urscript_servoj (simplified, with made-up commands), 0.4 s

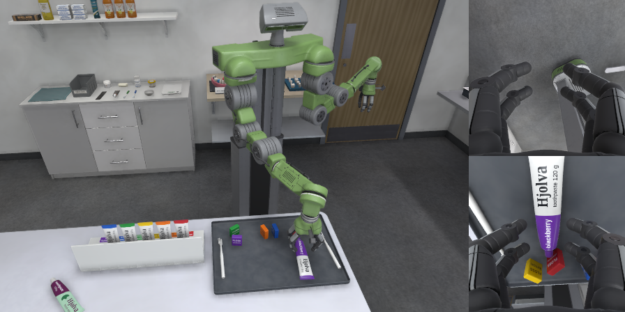R joints 0 25 57 15 46 -127 158, 611 -190 67, -8 2 -100, -39 -92 1, 50, tips 19 -33 147, 18 33 147, -18 32 146, -18 -33 146. L joints 102 1 93 21 67 -156 114, -14 649 187, 0 0 -100, 86 -51 0, 40, tips 18 28 147, 18 -28 147, -18 -28 146, -18 28 147. Torso joints 773. Base. Camera 1268 -756 1005, -76 34 -55, 42 91 -1
right: servoj([-0.0002, 0.4299, 0.9944, 0.2678, 0.8068, -2.2101, 2.7611])
right: rq_move(155)
right: set_thumb([0.019, -0.033, 0.147])
right: set_index([0.018, 0.033, 0.147])
right: set_middle([-0.018, 0.032, 0.146])
right: set_ring([-0.018, -0.033, 0.146])
left: servoj([1.7848, 0.0251, 1.6246, 0.3686, 1.1670, -2.7165, 1.9911])
left: rq_move(175)
left: set_thumb([0.018, 0.028, 0.147])
left: set_index([0.018, -0.028, 0.147])
left: set_middle([-0.018, -0.028, 0.146])
left: set_ring([-0.018, 0.028, 0.147])
set_torso([0.773])
set_base([0.000, 0.000, 0.0000])

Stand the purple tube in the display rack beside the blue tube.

right: servoj([0.0025, 0.4250, 0.9865, 0.2764, 0.8015, -2.1971, 2.7506])
left: servoj([1.7831, 0.0272, 1.6218, 0.3684, 1.1659, -2.7159, 1.9916])
left: rq_move(174)
left: set_thumb([0.018, 0.028, 0.146])
left: set_ring([-0.018, 0.028, 0.146])
set_base([0.000, 0.000, -0.0002])
